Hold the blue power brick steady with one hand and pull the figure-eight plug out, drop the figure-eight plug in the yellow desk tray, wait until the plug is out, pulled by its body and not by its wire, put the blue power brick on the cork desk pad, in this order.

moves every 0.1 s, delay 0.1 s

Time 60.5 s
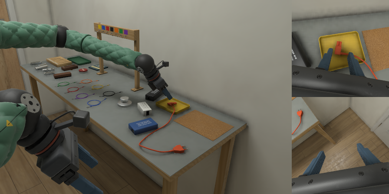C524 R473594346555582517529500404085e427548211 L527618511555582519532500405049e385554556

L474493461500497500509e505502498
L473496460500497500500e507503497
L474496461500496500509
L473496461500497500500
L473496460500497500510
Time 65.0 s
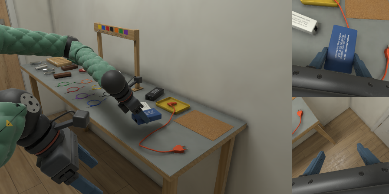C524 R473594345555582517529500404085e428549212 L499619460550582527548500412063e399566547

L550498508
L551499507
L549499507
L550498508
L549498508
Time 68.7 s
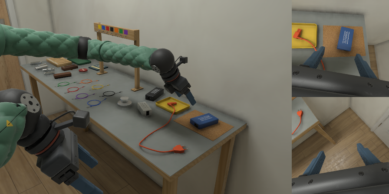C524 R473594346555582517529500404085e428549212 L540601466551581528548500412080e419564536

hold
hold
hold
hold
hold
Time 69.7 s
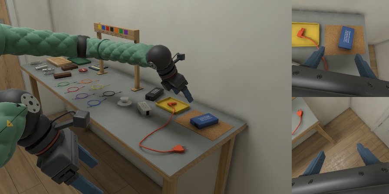C524 R473594346555582517529500404085e428549212 L538599466550582528548500412080e418563536

hold
hold
hold
hold
hold
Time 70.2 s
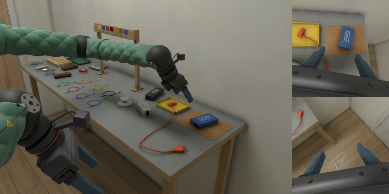C524 R473594346555582517529500404085e428549212 L538599466550582528548500412080e418563536

hold
hold
hold
hold
hold
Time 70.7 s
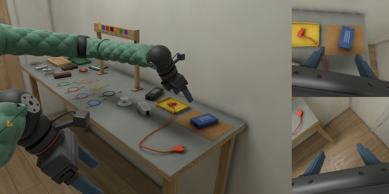C524 R473594346555582517529500404085e428549212 L538599466550582528548500412080e418563536

done
